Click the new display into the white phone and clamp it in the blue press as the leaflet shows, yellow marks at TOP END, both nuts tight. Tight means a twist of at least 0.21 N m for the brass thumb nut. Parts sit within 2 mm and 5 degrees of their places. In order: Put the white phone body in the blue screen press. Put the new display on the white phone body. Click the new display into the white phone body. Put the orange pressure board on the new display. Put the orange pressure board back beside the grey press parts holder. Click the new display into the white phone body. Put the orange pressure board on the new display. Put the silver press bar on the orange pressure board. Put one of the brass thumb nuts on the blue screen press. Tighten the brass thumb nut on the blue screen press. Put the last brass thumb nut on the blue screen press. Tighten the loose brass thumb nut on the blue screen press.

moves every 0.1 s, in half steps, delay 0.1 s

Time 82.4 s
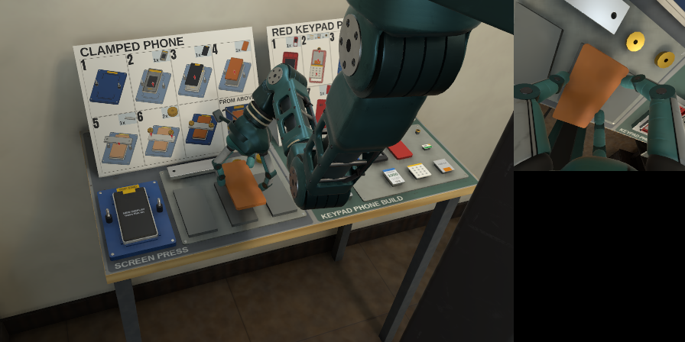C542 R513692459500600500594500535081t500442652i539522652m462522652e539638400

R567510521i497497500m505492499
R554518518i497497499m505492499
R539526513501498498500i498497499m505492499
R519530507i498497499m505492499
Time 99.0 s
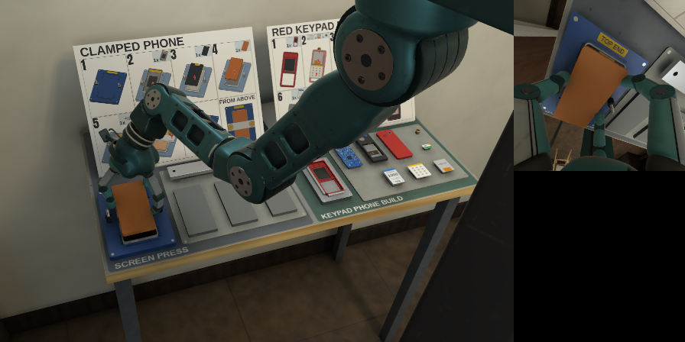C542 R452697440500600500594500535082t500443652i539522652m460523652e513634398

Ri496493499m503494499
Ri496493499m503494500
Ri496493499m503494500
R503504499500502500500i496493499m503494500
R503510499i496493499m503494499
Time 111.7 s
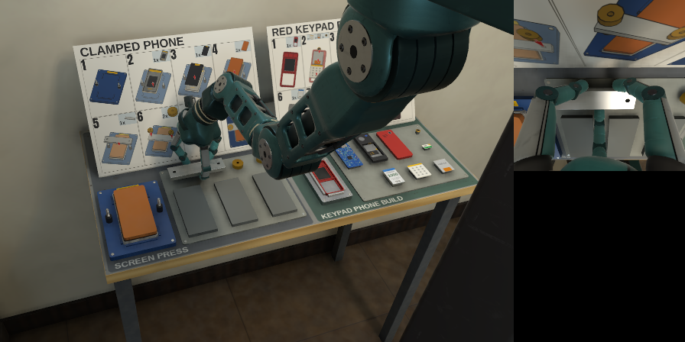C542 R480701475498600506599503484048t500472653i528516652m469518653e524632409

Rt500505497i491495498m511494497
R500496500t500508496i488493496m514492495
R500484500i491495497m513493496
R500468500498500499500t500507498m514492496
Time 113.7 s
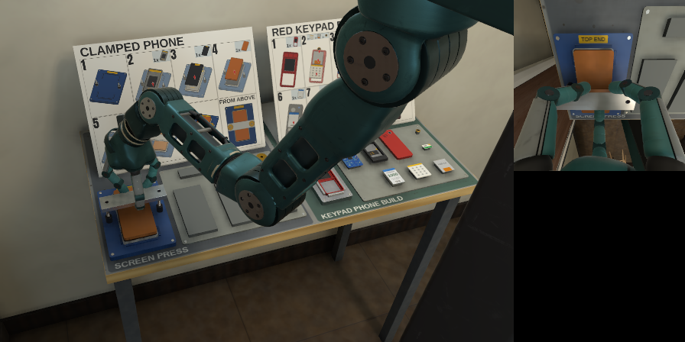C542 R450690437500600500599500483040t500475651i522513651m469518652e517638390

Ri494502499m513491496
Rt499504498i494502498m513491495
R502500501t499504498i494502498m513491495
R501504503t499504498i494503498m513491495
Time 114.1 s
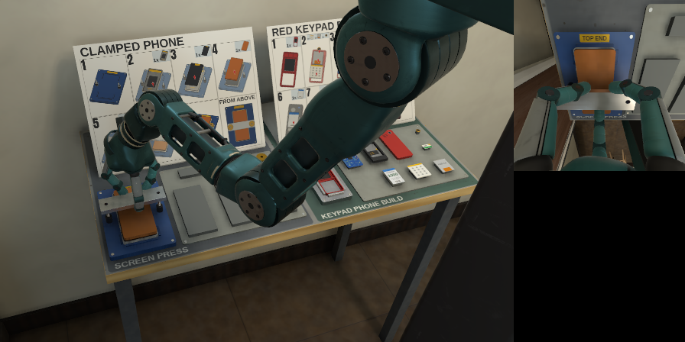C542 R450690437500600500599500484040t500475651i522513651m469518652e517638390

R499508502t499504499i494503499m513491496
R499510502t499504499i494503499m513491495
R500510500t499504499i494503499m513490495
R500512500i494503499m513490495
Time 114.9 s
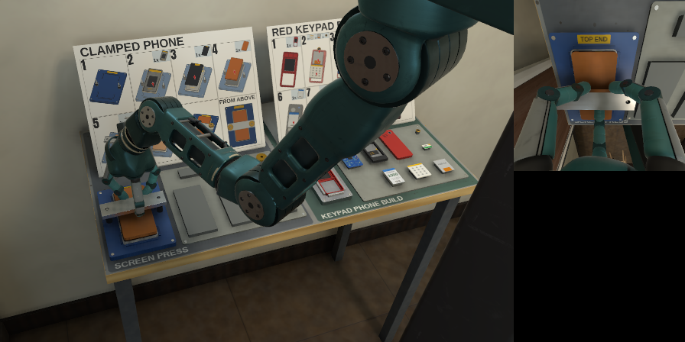C542 R450695437500600500599500484041t500475652i522513651m469518652e517638390

R500506500i494503499m513490495
Rt499504499i494503499m513490495
Rt499504499i494503499m513490495
Rt499504499i494503499m513490495
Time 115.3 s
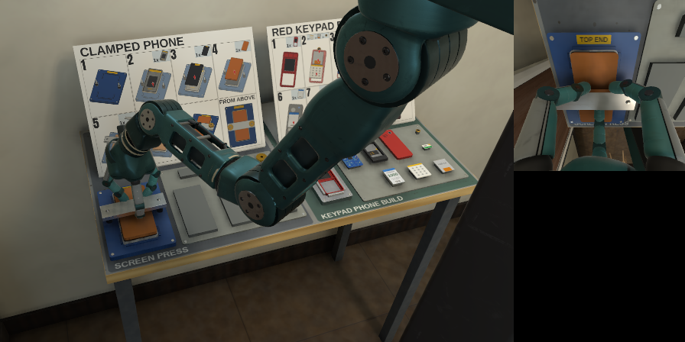C542 R450696437500600500599500484041t500475651i522513651m469518652e517638390

Rt500503499i496502499m509493497
Rt500501500i499501500m503498500
Rt500499500i501500500m499500500
Rt500498500i501501500m499501500
Rt500498500i502501500m499501499
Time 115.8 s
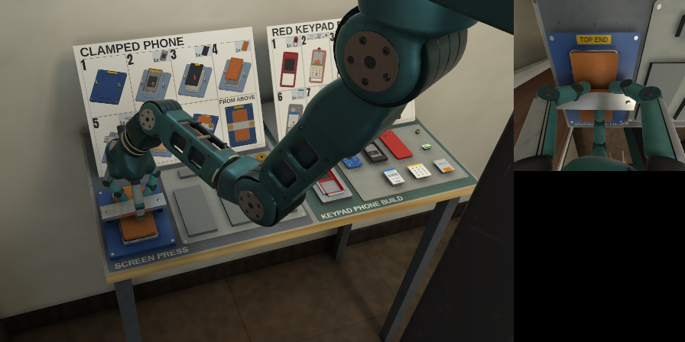C542 R450696437500600500599500484043t500475652i523513651m467519653e517638390

Rt500497500i503502500m499501500
Rt500491500i506504501m495503500
Rt500488500i509505501m494503500
Ri508505501m496502499
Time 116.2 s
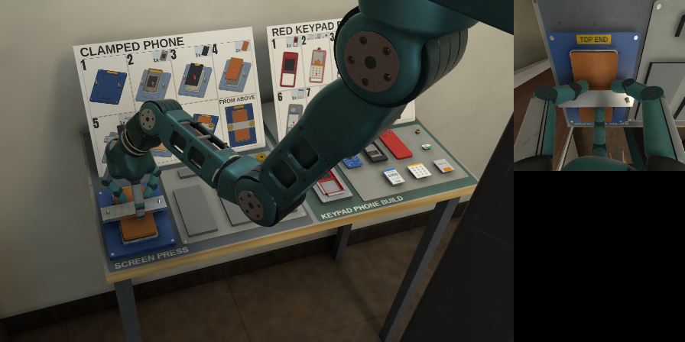C542 R450695437500600500599500484052t500468652i527516651m465520653e517638390

Rt500494501m500500499
Ri503502501m502499500
R500498500m503499500
R502492501
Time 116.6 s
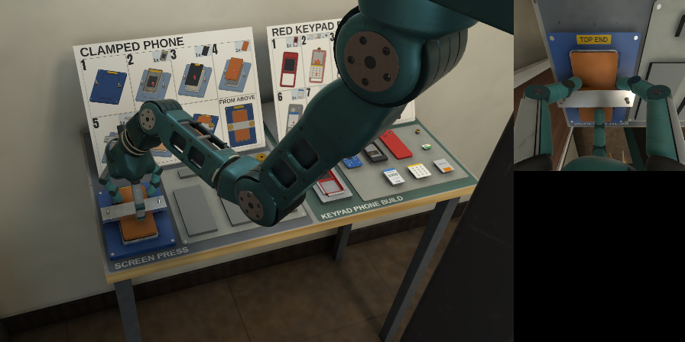C542 R450696437500600500599500484064t500460653i534520652m464521652e517638390

R505478503503500499500
R514466508509498501500
R534462517520496505500
R553466529533496508500
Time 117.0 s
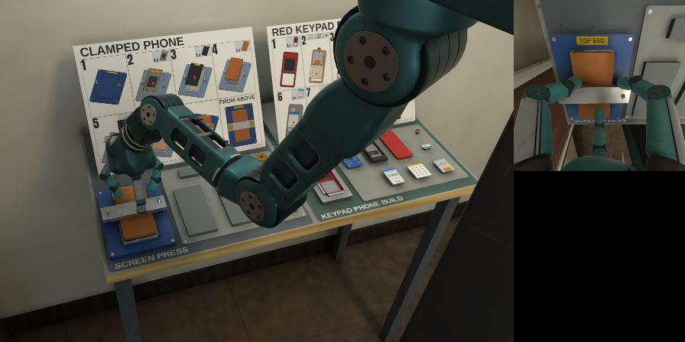C542 R452690439499600505599501485064t500460653i535520653m465520652e520639388

R567474537542496508500
R573480541546494508500
R577484543547494507500
R580486545545496506500
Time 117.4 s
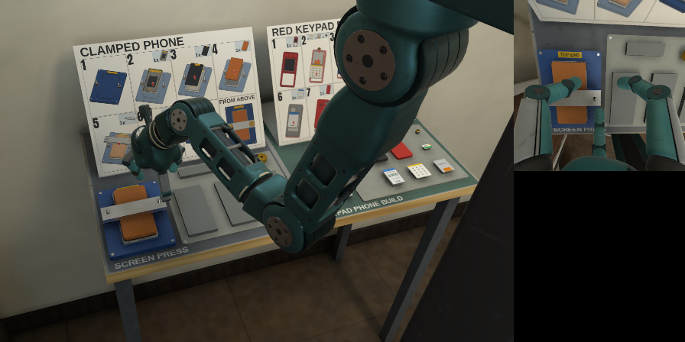C542 R466685447492594533599511490063t500460653i535520653m465520652e533644377

R583488549543496506500
R588492552541496505500
R594494557536496505500
R597498559531498502500
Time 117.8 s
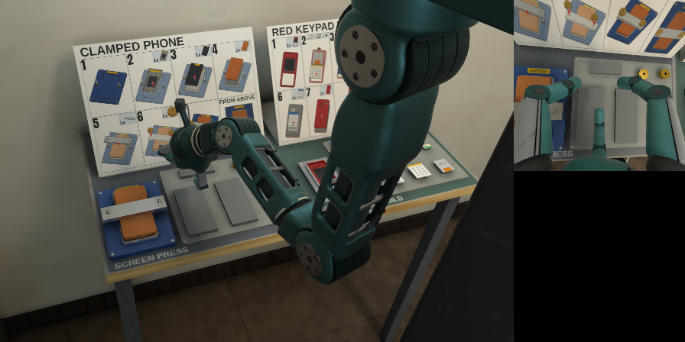C542 R483682458487580559598518497063t500460653i535520653m465520652e543645366

R596500561527498502500
R593504559522498501500
R584504554518500501500
R575504546512500500500
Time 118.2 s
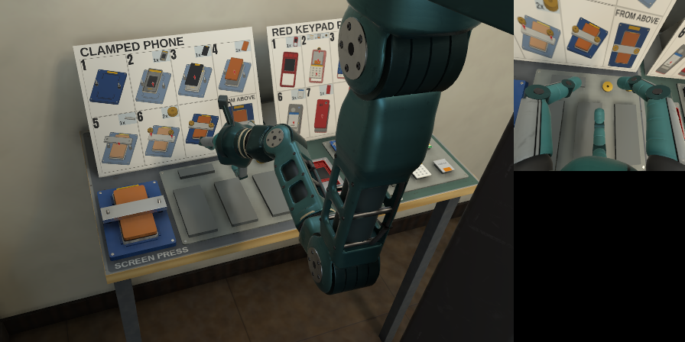C542 R503682470484568572598520502063t500460653i535520653m465520652e543645365

R561504538507500500500
R549504531505500499500
R534504522504500500500
R521502515
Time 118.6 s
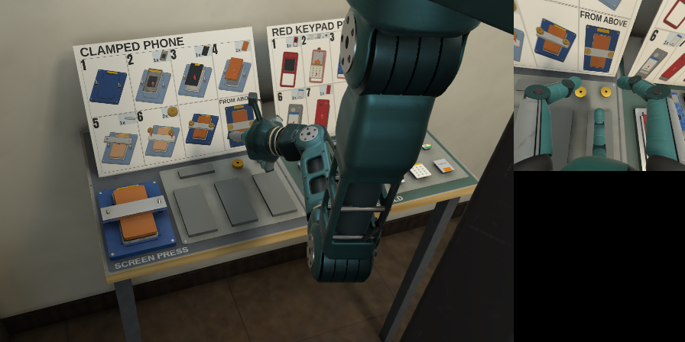C542 R515683477484564575598520504063t500460653i535520653m465520652e543645369

R510502506
hold
hold
hold
R500508500e501508498
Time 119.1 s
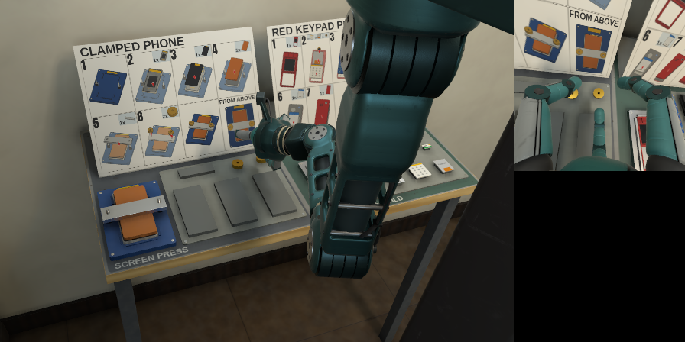C542 R517683479484563576598520504063t500460653i535520653m465520652e543645370

R500518500e500520500
R500522500e500524500
R500512500
hold
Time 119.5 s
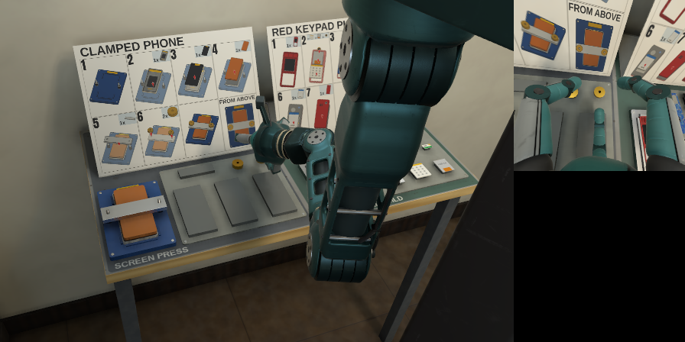C542 R517686479484563576598520504063t500460653i535520653m465520652e543649370

hold
hold
R500504504493498496500t500503500i498499500m501499501
R499506509482496492500t500509500i493496500m506496501
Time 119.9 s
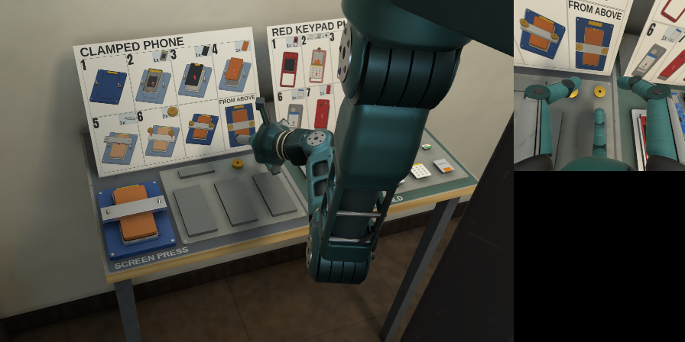C542 R517687479484565575598520504063t500460653i534520653m465520652e543649370

R498508515467492485500t500512500i490494500m510494500
R501512519456488481500t500503499i497498499m503498499
R500516523446486478500t500506498i492496498m508495498
R502518524441486477500t500503500i497498500m504498500
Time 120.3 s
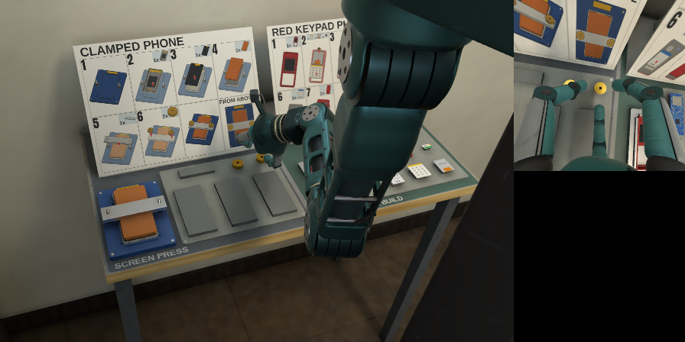C542 R517690482489585552599509507046t500469652i527516652m472516652e543646387

R502516524443486478500t500503500i497498500m503498500
R501514522446484482500t500505499i495497498m505497498
R500516521453486486500t500501500i499500500m501500500
R500518516458488489500t500499501i501500501
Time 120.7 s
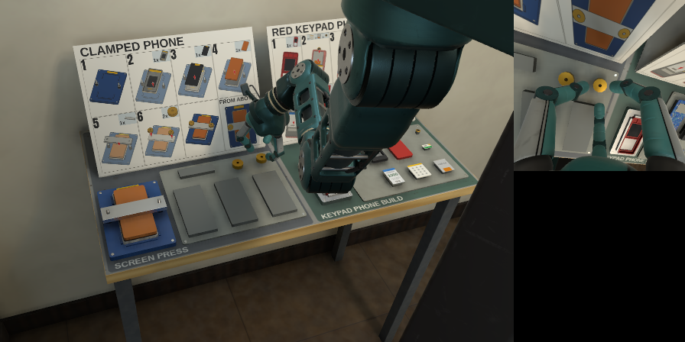C542 R518693485496598519599501515035t500474651i522513651m477513651e541638407

R499528509471492494500
R499536506483494497500
R500536500
R500526500
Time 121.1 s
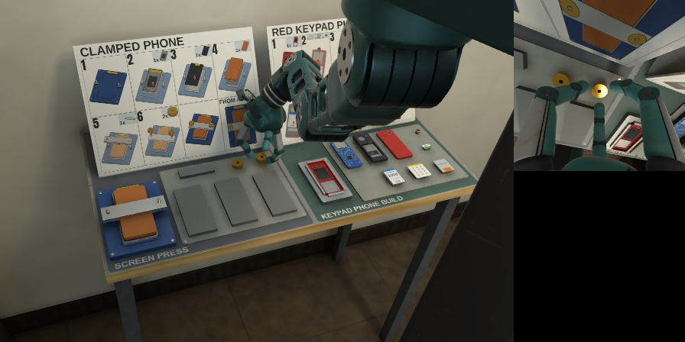C542 R518700487500600500598500521038t500472653i524514652m476514652e539624427

R501516498
hold
hold
Rt500504500i497499500m502499501
Rt500506500i496497500m503498501
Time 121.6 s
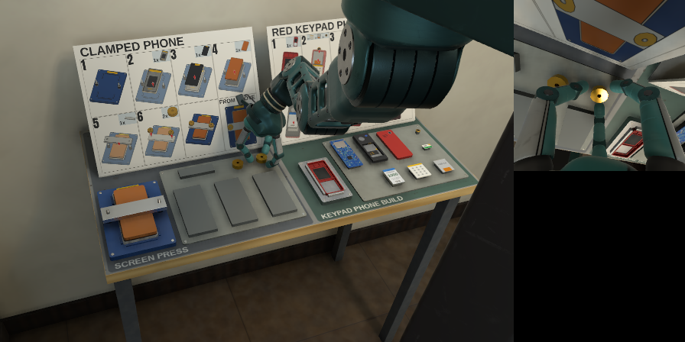C542 R518702487500600501598500520038t500472653i524514653m476514652e539623427

Rm504498500
Rt500506500i495497500m505497500
Rt500506500i495497500m505497500
Rt500506500m505497500
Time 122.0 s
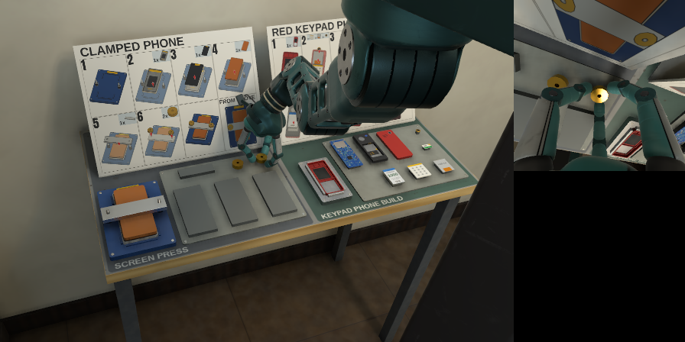C542 R518702486500600501598500520027t500479653i519511653m481511653e539623427

Rt500501500i499500500m503499500
Rt500505497i494497497m506496497
Rt500509495i489494494m511494494
Rt500511495i487492493m513493493
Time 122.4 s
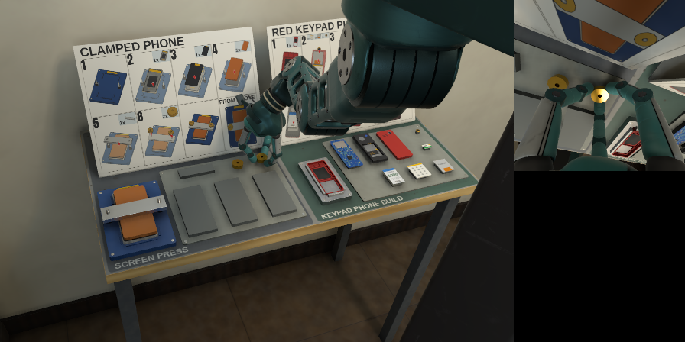C542 R518702486500600501598500520023t500481653i517510653m483510653e539623427

R500498500t500508496i490494495m510494495
R498484499
R495472497
R480464486500492500500t500508497
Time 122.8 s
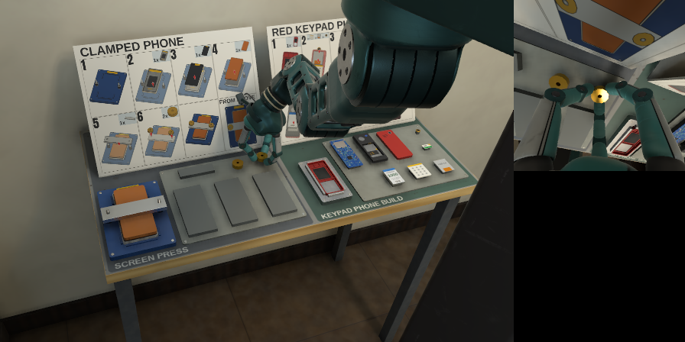C542 R518700486500600501598500520022t500481652i517510652m483510653e539625426

R461466472498482499500
R442476457498474499500
R428484449500468500500
R422490443500464500500
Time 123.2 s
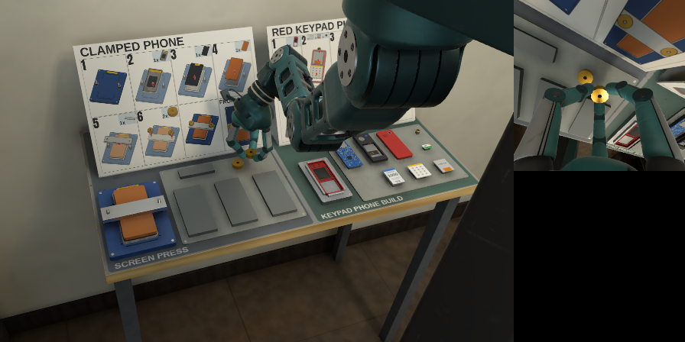C542 R507694479500600501593500537022t500481653i517510652m483510653e534629420

R419492444500464500500
R419494444500464500500
R420494442498464499500
R420492442498464499500
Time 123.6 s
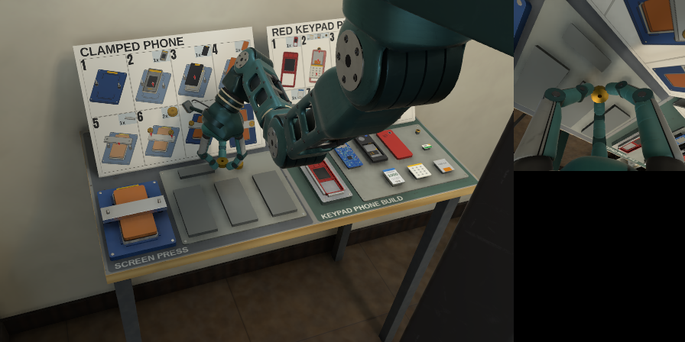C542 R490693467501600501580499559022t500481653i517510652m483510653e526632415

R420492442499464502500
R420492442499464502500
R421492445500464500500
R421492445500464500500
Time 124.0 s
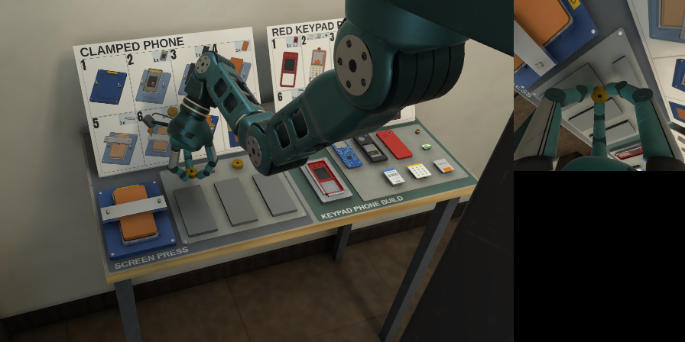C542 R474691455500600501562499578022t500481653i517510652m483510653e517631411

R419492444498464499500
R419490444497464501500
R420490442499466502500t500509496i489493495m511494494
R424492444499466502500
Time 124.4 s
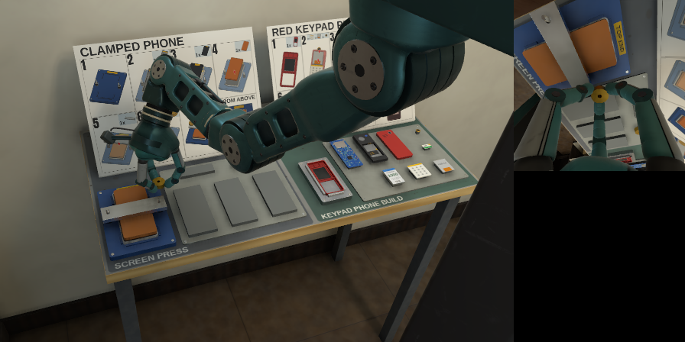C542 R457689444500600501541499591022t500481652i517510652m483510653e507628409

R425492447500466500500
R432492453500470500500t500510496i489493494m512493494
R441494458500474500500i488492494
R453498466499478502500t500511495i487492493m513492493
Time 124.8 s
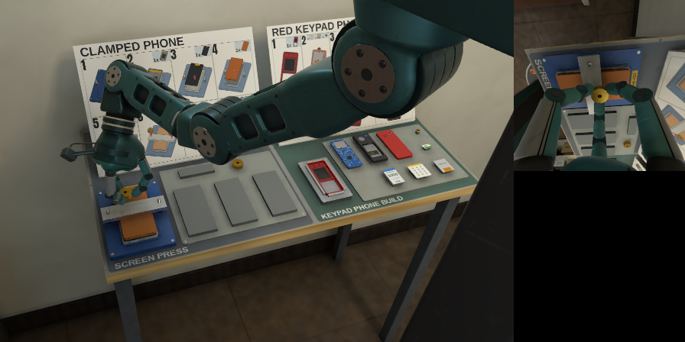C542 R443688434501600501520499598022t500481652i517510652m483510652e495621407

R462502473499482502500i487491493
R476506481500488500500i487491493
R485508489500494500500i487491493
R495508497i487491493
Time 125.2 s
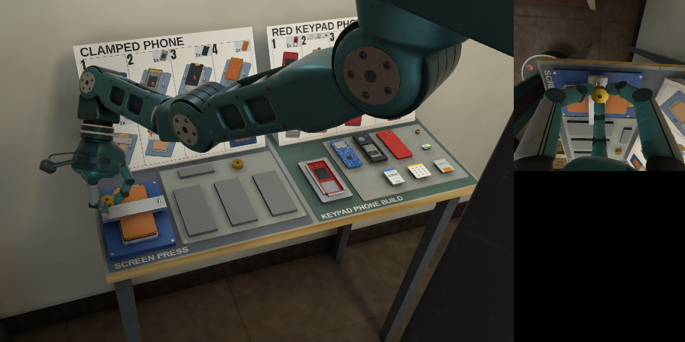C542 R437689429500600501510499599022t500482652i517510652m483510652e489616407

hold
hold
hold
R500506496
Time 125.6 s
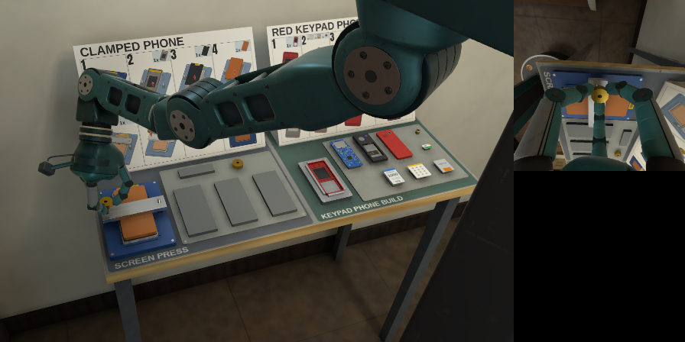C542 R437690429500600501510499599022t500482652i517510652m483510652e489615408

R501512494
R501514494
R501510498
hold
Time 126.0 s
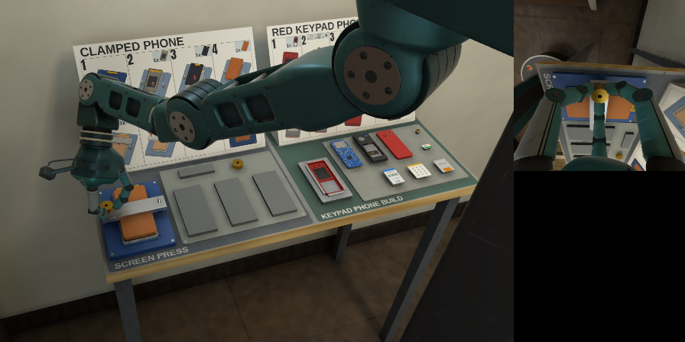C542 R437692428500600501510499599022t500482652i517510652m483510652e489615407

R500502500
hold
hold
R499498497500512500500i487491493
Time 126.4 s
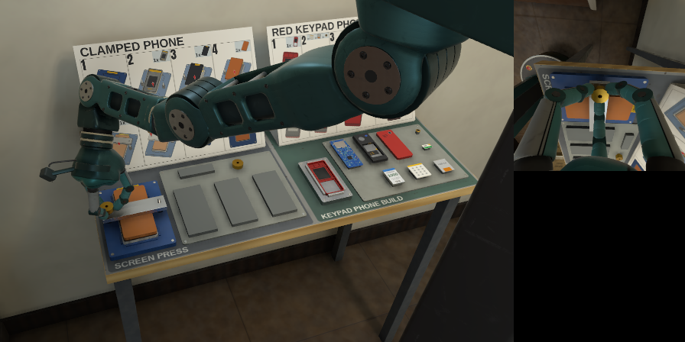C542 R437693429500600501510499599022t500482652i517510652m483510652e488615408

R499498497500526500500i487491493
R499498497500544500500i487491493
R498498496500562500500i487491493m514492493
R496496495502590501500i487491493
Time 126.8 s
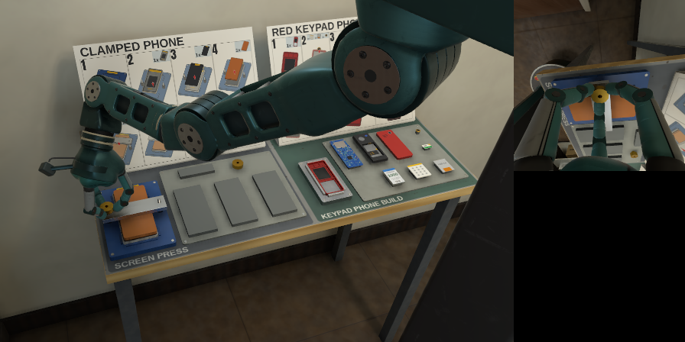C542 R437693429501600501538499592022t500482652i517510652m483510652e494622404

R495496497501612503500i487491493
R494496499501624503500i487491493
R496496500501626503500i486491493
R497496501501624503500
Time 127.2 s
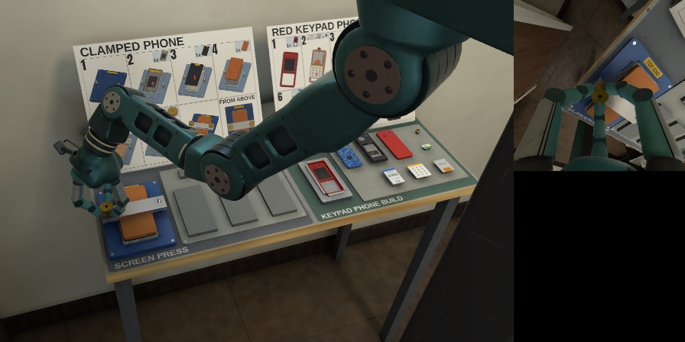C542 R436693429501600500594499534022t500482652i517510652m483510652e505634395

R497498501501618503500
R499498502502594504500
R500498500503564502500
R500498500502534501500
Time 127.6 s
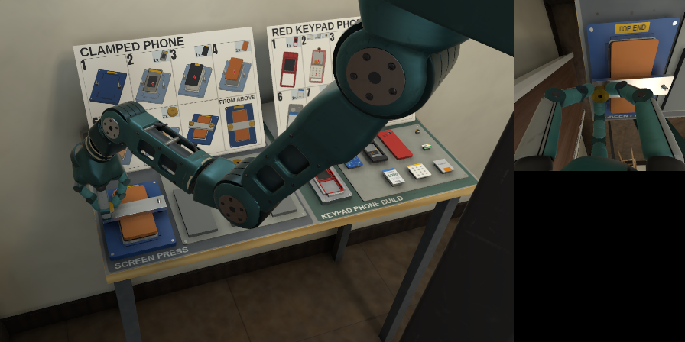C542 R437693429500600500595500469022t500482652i517510652m483510652e509639388

R500498500
hold
hold
R500498500500496500500t500506497i492495496m508496496
R500498500500490500500t500501500i499499500m501500500
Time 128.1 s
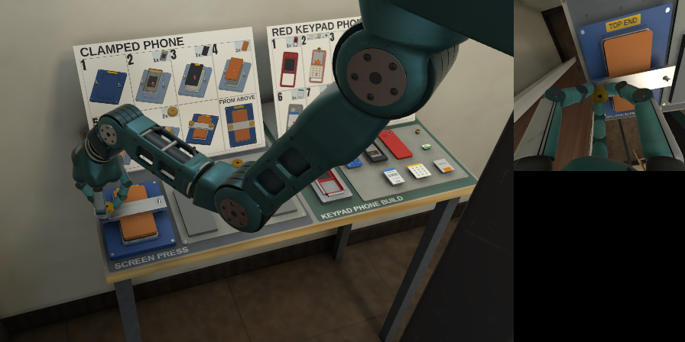C542 R437693429500600500593500463022t500482652i517510652m483510652e509639387

R497498501499480497500t500499500i501500500m499500500
R496496500500464493500t500499500i501501500m499501500
R496496500499438490500t500498499i501501499m498501499
R494496499499416490500t500497499i501501499
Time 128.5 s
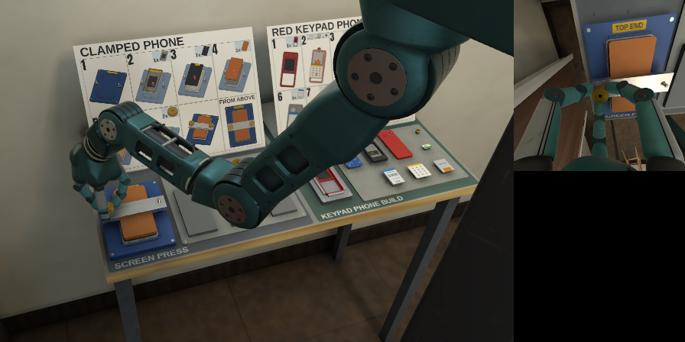C542 R436692429503600500598497482026t500480653i520511653m481511653e506637390

R495496497501396491500t500495500i503502499m496502500
R499498495501382494500i504502500
R500498496500376496500
R502498497499376497500t500498500i501500500
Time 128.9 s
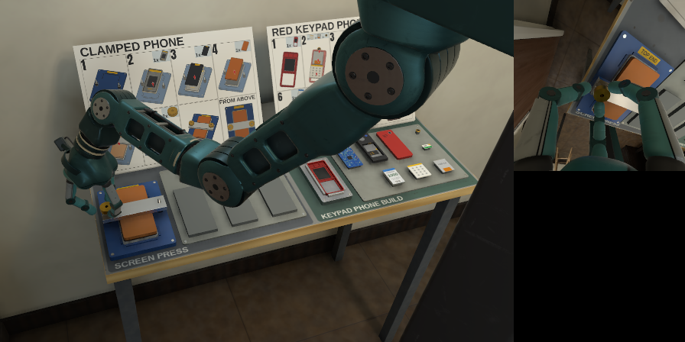C542 R436692428507600506583491555034t500475652i523513652m478513652e499630397

R504498498498376499500t500499500
R506500497498376499500
R507500500498378499500
R507500500500378500500
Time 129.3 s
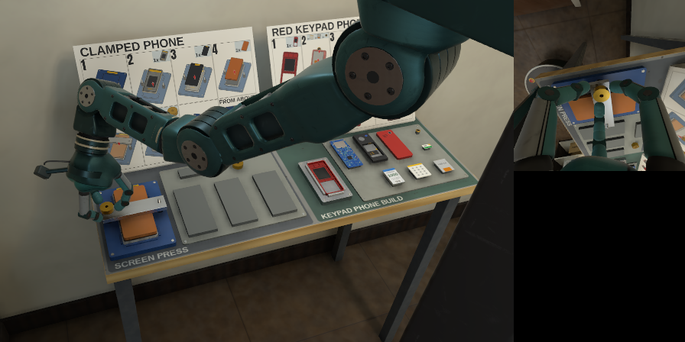C542 R436692428501600510510490599036t500474652i523513652m477513653e490619403

R506498501500376500500
R505498503499376497500
R504498505499376497500
R502498504501376498500
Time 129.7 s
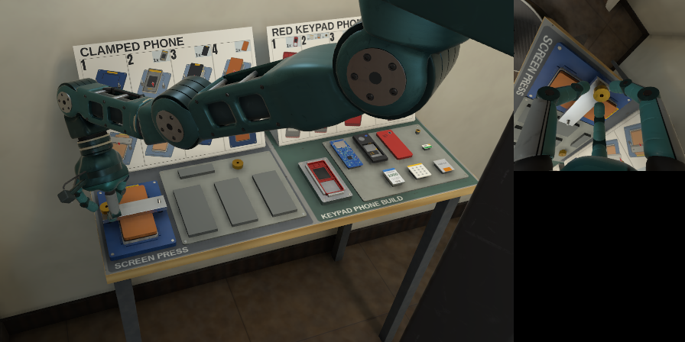C542 R438692428494600507430491571036t500474652i523513652m477513653e480607405

R502500504501376498500
R501500505501376498500
R500500507502376501500
R499500506502376501500
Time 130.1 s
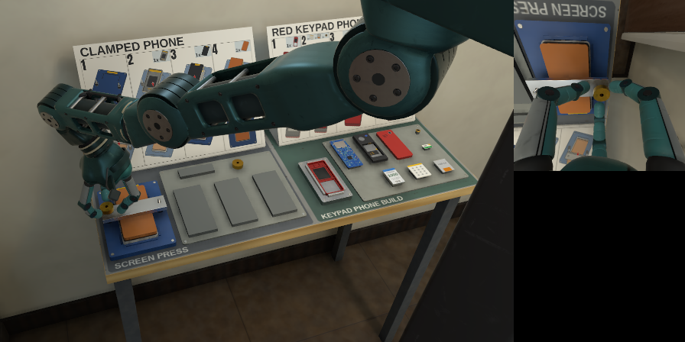C542 R438691429492600499401491491036t500474652i523513652m477513653e482614398

R497502505503376499500
R494500506503376499500
R495502504500376500500
R495500501500378500500
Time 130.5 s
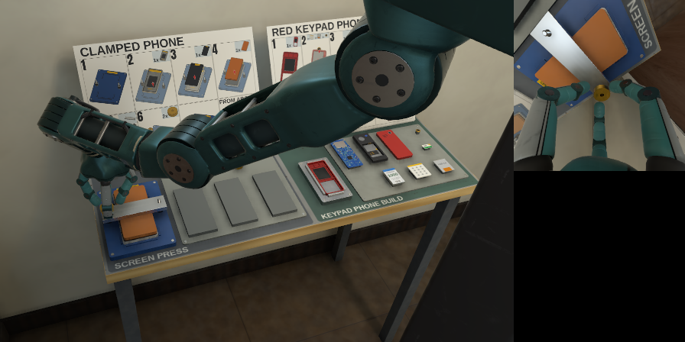C542 R437691430495600493444492418036t500474652i523513652m477513653e490626391

R495500501502378501500
R494500499502376501500
R497502498500376500500
R498502496500382500500
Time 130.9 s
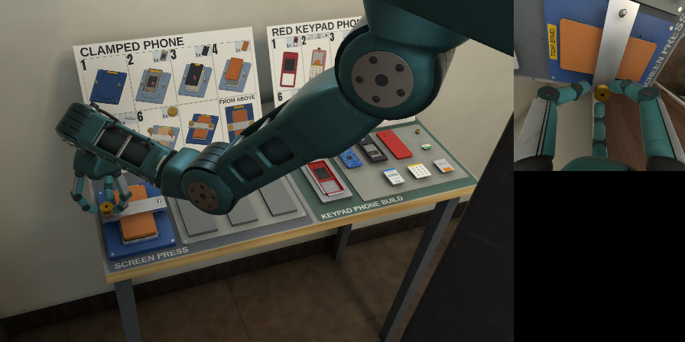C542 R436691430503600492527491404036t500474652i523513652m477513653e499633388

R500504496499408502500
R503504495501440503500
R502504497499470502500
hold
